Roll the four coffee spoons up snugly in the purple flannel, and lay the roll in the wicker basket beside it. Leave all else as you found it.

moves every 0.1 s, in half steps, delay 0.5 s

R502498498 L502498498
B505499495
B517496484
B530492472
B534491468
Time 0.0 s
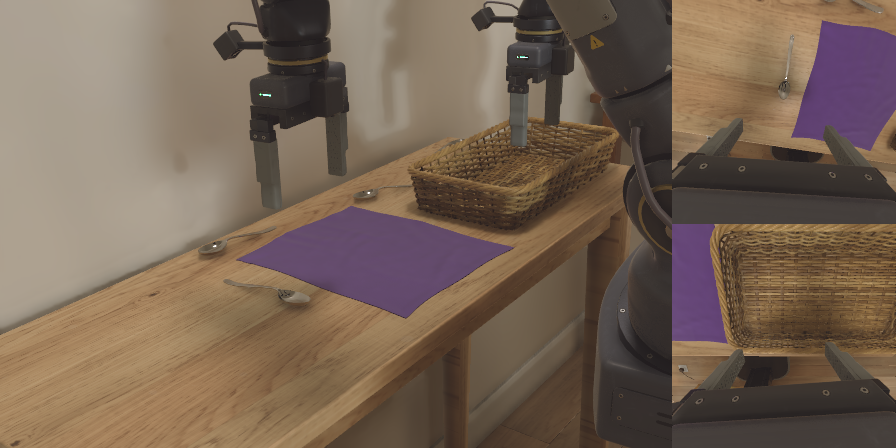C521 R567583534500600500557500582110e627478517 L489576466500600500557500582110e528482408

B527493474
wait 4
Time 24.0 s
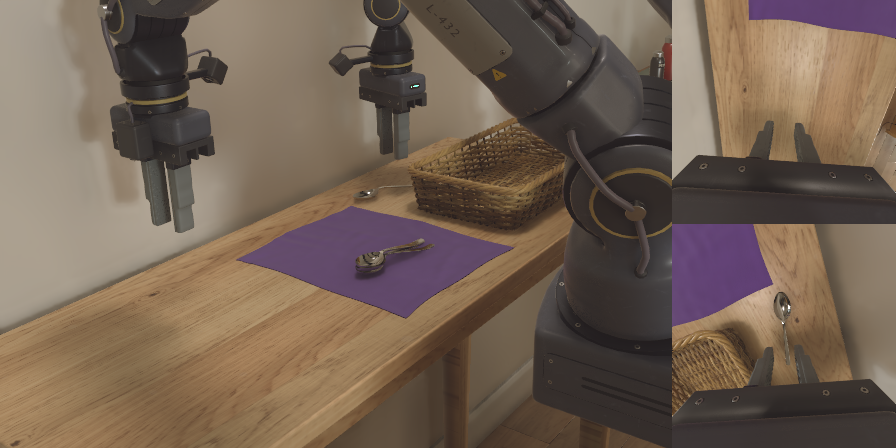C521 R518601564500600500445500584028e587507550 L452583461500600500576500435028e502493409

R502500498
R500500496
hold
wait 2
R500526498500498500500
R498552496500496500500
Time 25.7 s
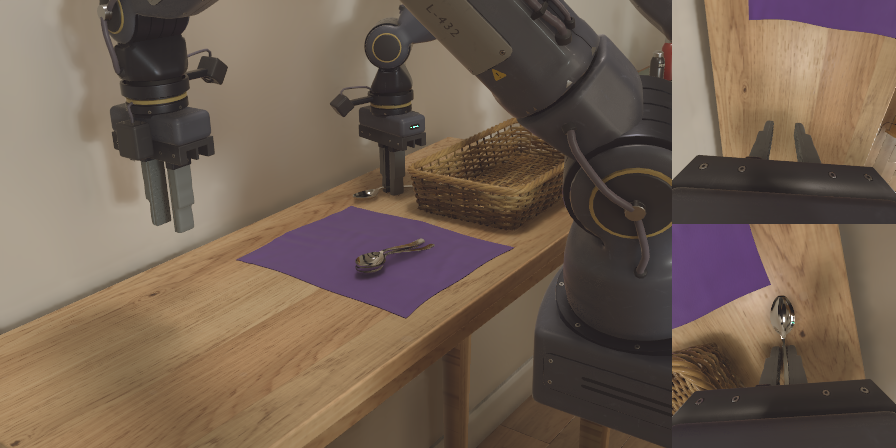C521 R518612563500600500444500583006e584512552 L452583461500600500576500435028e502493409

R502424500e520472494
R500398498e526462488
R502406494e522466486
R500424474500496500500
R500454448500492500500
R498480414500490498500
R496496390500486500500
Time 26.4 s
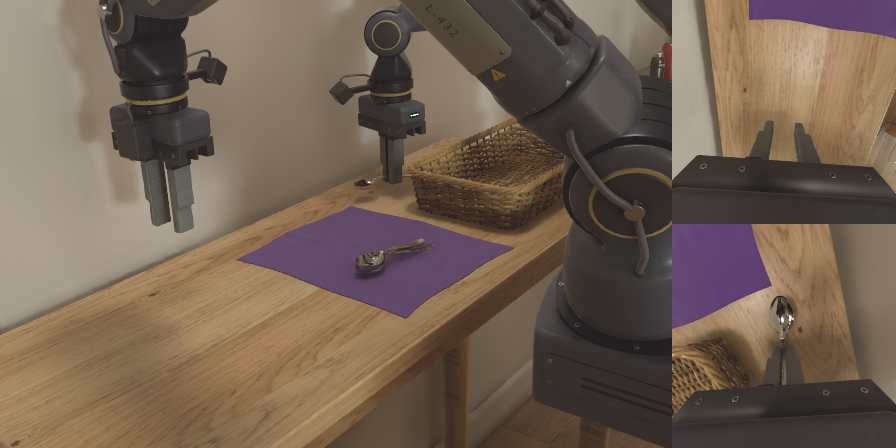C521 R518603563500600500444500583005e587507551 L452583461500600500576500435028e502493409

R493506376500484500500
R495506374500484500500
R495506374498484500500
R495506374498484500500
R495508374498484500500
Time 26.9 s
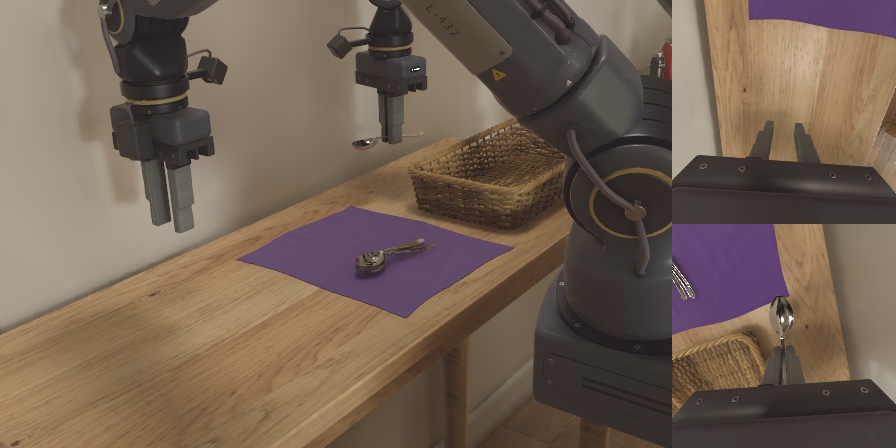C521 R517589550500600500439500579005e589499544 L452583461500600500576500435028e502493409

R495510380500486500500
R496526408500490500500
R498542440500492500500
R500534472
hold
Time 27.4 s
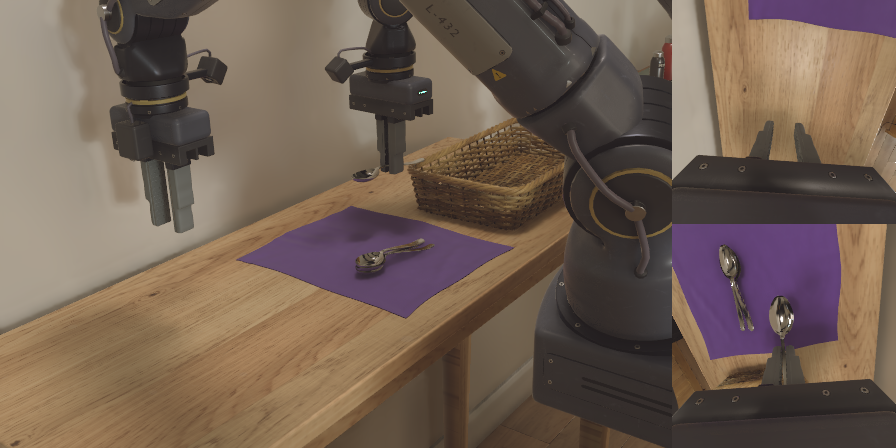C521 R515591518500600500428500570005e581496534 L452583461500600500576500435028e502493409

hold
hold
hold
hold
R504500502
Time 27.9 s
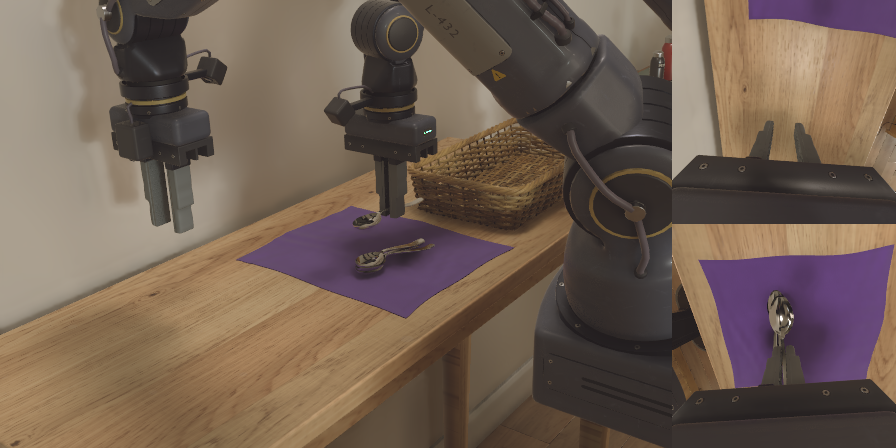C521 R514598500500600500423500564005e574498529 L451583461500600500576500435028e502493409

hold
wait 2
R502528500
R502556500e474530508
R502554500
R502530500500500502513
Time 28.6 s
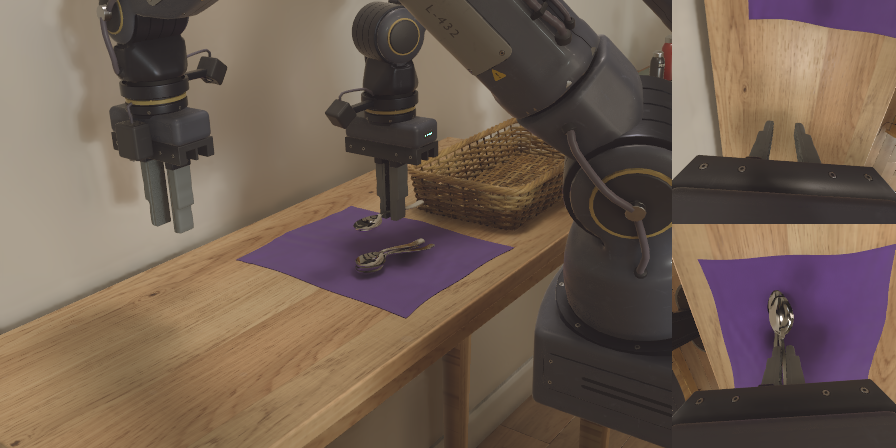C521 R514598501500600500423500564005e574498529 L452583461500600500576500435028e502493409

R502510500
R504504500500500500500
hold
hold
hold
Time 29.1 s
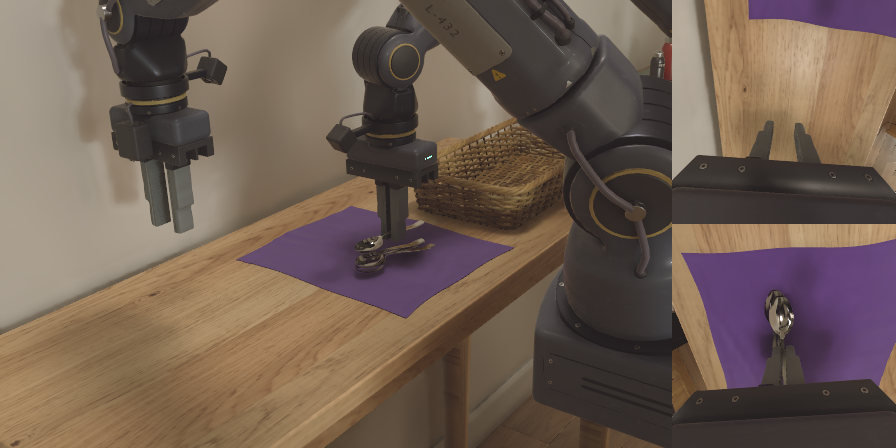C521 R514608501500600500424500564005e570502530 L451583461500600500576500435028e502493409

hold
hold
R502496500 L510500500500500500503
R502472500 L554508504
R506448500500500500512 L600518508
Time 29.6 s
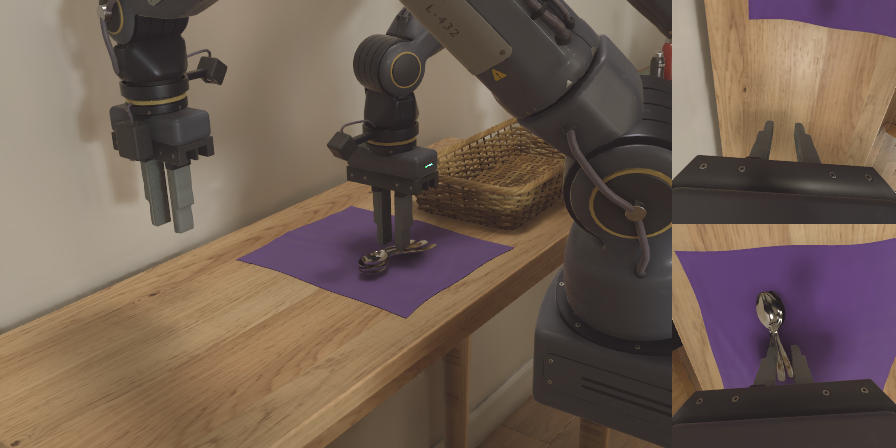C521 R514608500500600500424500564018e570503530 L452583461500600500576500435028e502493409

R522446500 L628522509
R542464500 L632526509
R564482498 L632526509
R578490496 L632526509
R588494496 L632526507
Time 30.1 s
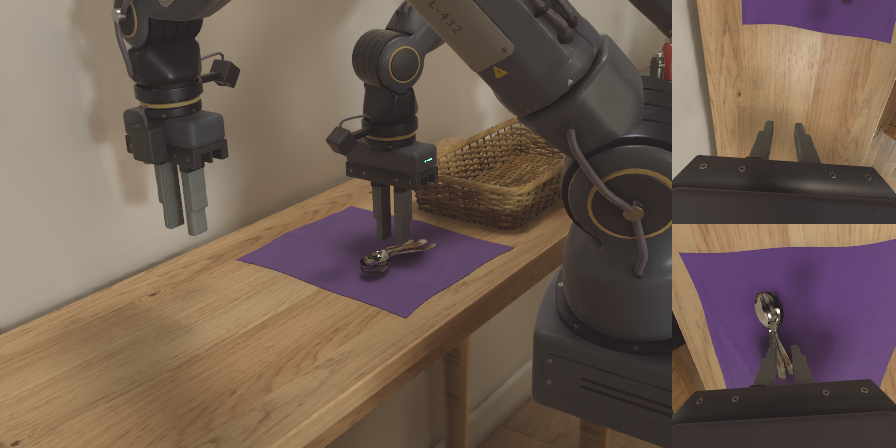C521 R514603500500600500424500564018e572500530 L461585462500600500576500435031e505490408

R590494496 L630526507
R590496496 L630526507
R584496496 L622524509
R552498498 L578516506
R520498500 L530506502
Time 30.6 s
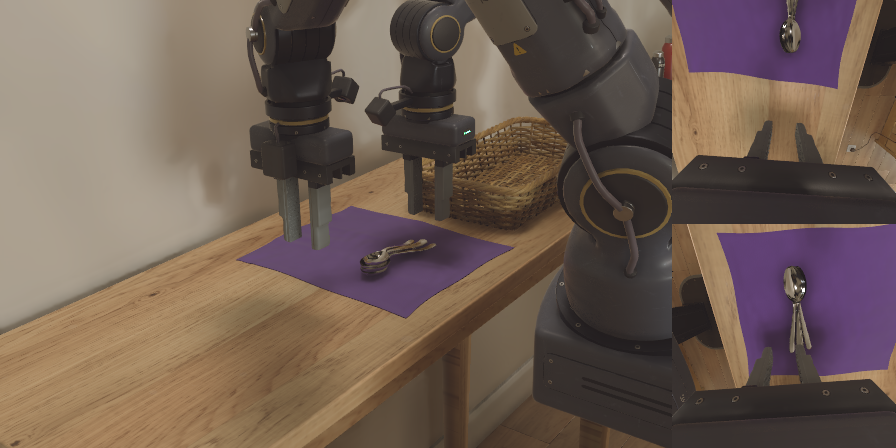C521 R530598500500600500424500564030e584491531 L494592464499600500576501436031e515483407

L504500498
hold
hold
hold
R506528494 L504528498
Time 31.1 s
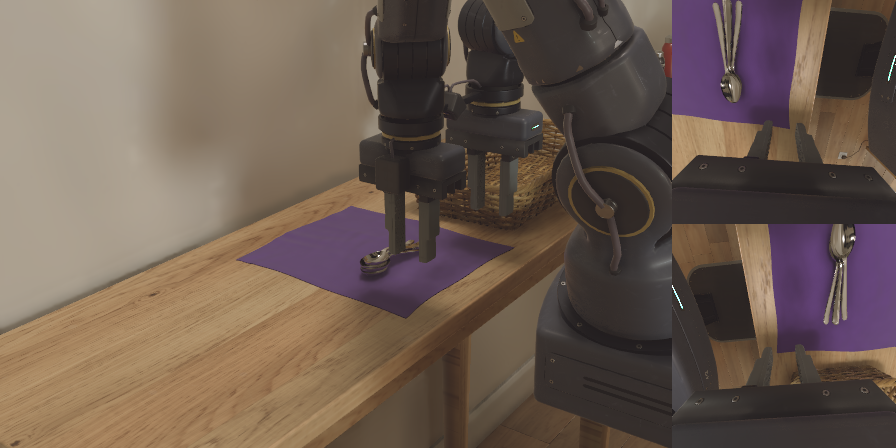C521 R546597499500600500423500564030e594486530 L518597466499600500576501435031e518481412

R512556492 L506556496
R512562492 L506562496
R508548494 L504548498
R506532496 L504530498
R504522498 L502522498
R502514500 L502514498
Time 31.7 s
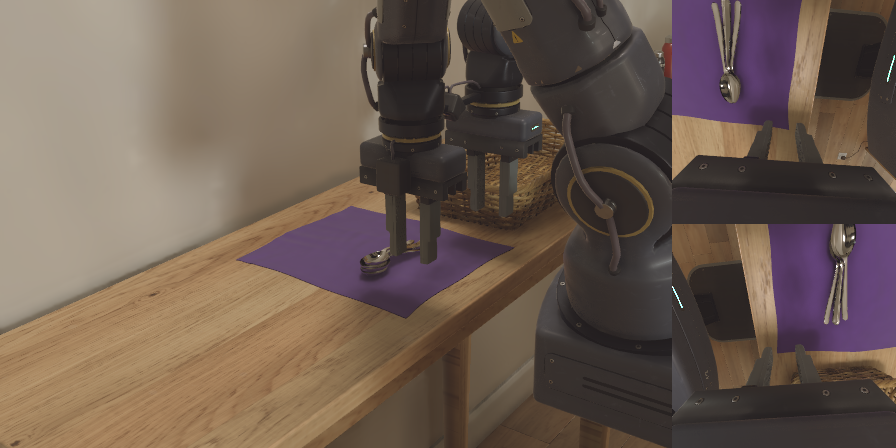C521 R546601499500600500424500564030e590488530 L518601465500600500576500436031e515483416

R500510500500500502470 L502510500500500500469
R500508500 L502508500
R502506498
L500502500
hold
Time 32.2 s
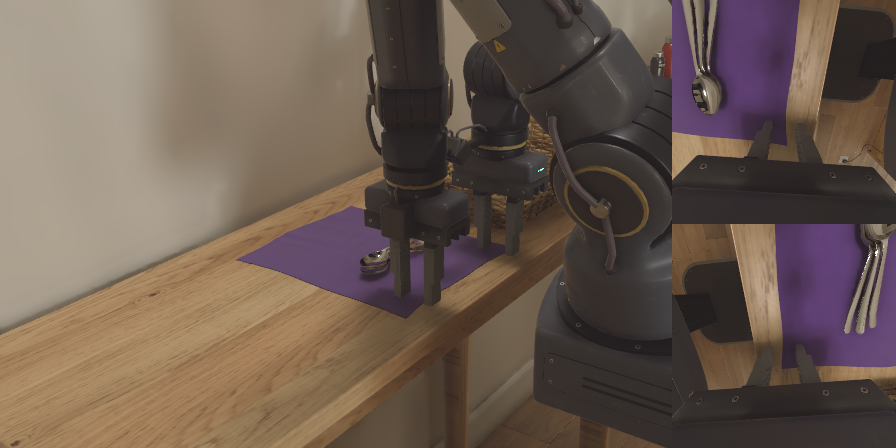C521 R547612498500600500424500564030e583491529 L518611465500600500576500436031e510487423

hold
hold
hold
hold
R494484508496500494500 L494480504496500496500
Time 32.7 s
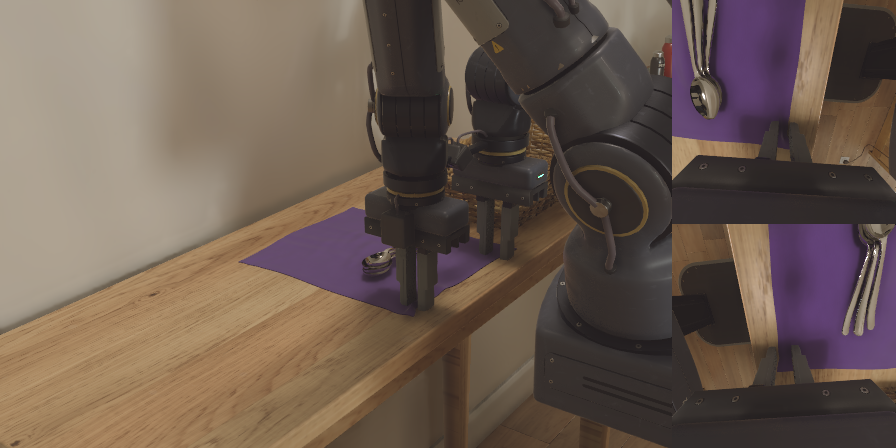C521 R547612498499600500424499565005e583491528 L518612465500600500576500435003e510487425

R484464516492500488500 L486460510492500490500
R472454526490500488500 L476452520490500488500
R468460530490500488500 L468460526490500488500
R464470536490500490500 L460470532490500488500
R460478540490500488500 L454478534490500488500
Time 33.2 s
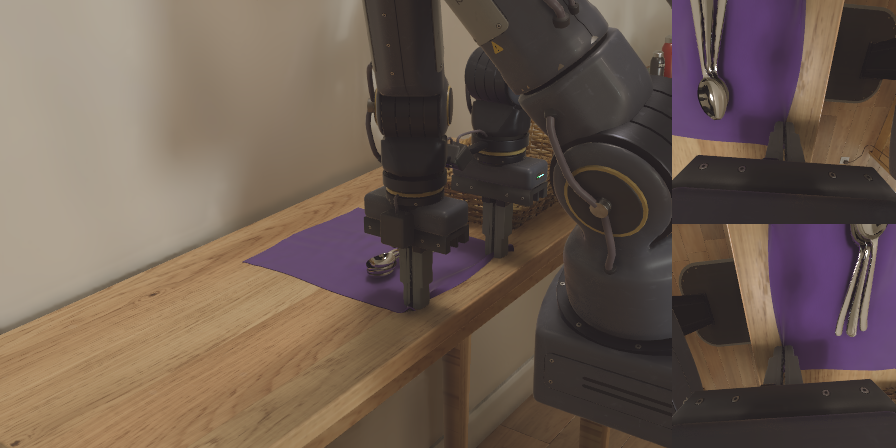C521 R547611498500600500424501564002e583491530 L518611465501600500576499435002e510487424

R458488540490500488500 L456488534490500488500
R458496540490500486500e474544530 L456496534490500488500
R460506538490500488500e468550528 L456508532488500490500
R462518536492500488500 L458520532488500490500
R464530534492500488500 L460530530490500490500
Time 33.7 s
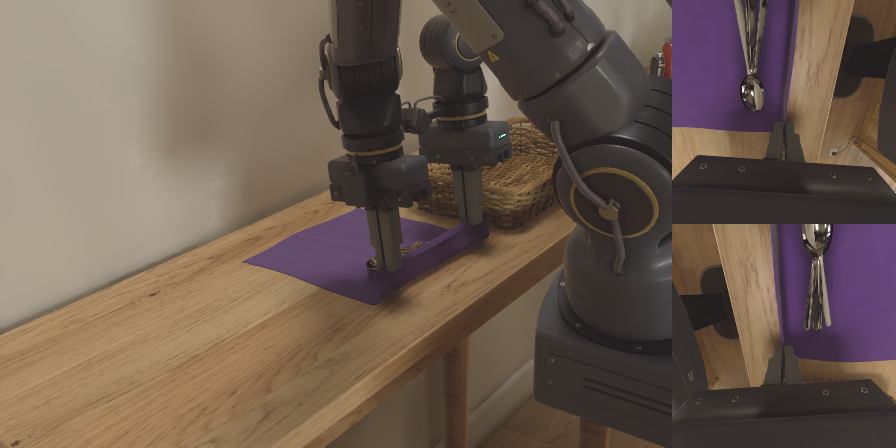C521 R538602506510599490424514564002e587495538 L509602473512599491575485436002e506490421

R468534530494500490528 L466534524492500492528
R482526520 L478526514
R496512508
hold
R502500498
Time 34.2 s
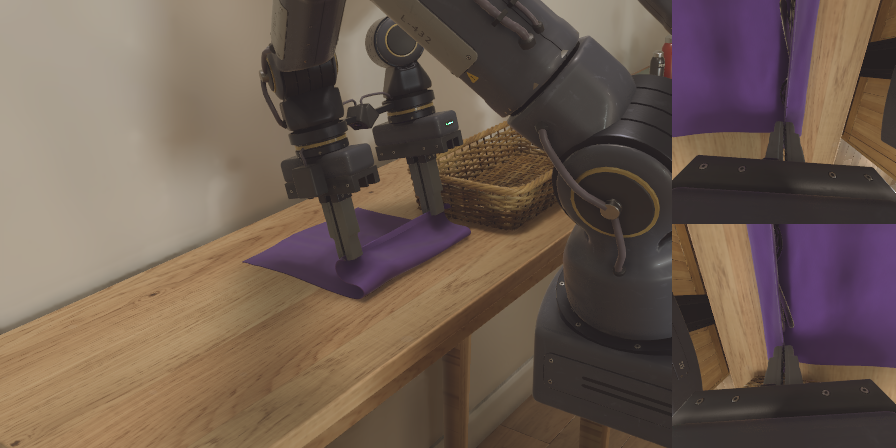C521 R527605516521596481426528562002e579507545 L498605482522596482573471438002e497501431

hold
hold
L502500500
hold
hold
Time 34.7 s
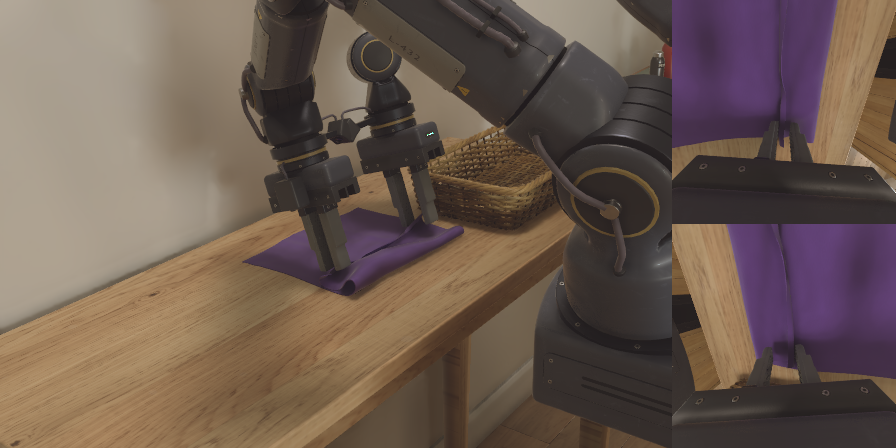C521 R524608518523595480427531561030e576511545 L495608484524595480573469439029e495505434

hold
hold
hold
R500500498
hold
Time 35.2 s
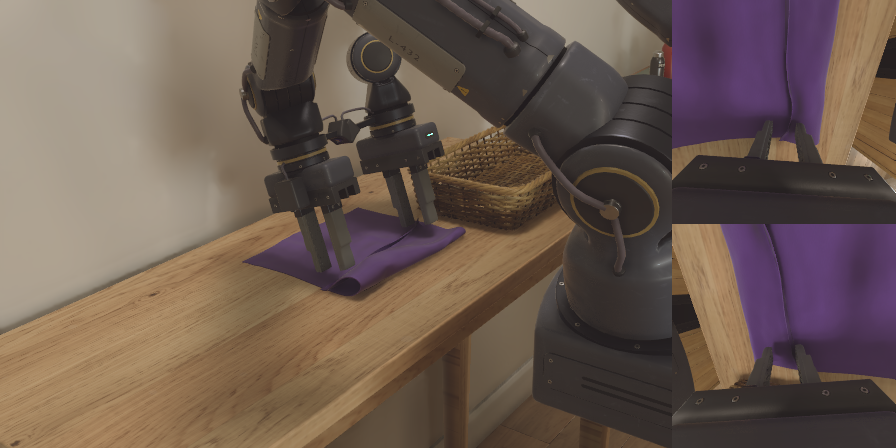C521 R524608518523595480427531561030e576511545 L495608484524595480573469439030e495505434

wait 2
R486470510508500510500 L488470514508500510500
R466446524514500518500 L470446532514500518500
R448446538516500520500 L454448546516500520500
R436470552514500516500 L440470554514500516500
R428484558514500516500 L428484560514500516500
R428490562514500516500 L426488560514500516500e488526522
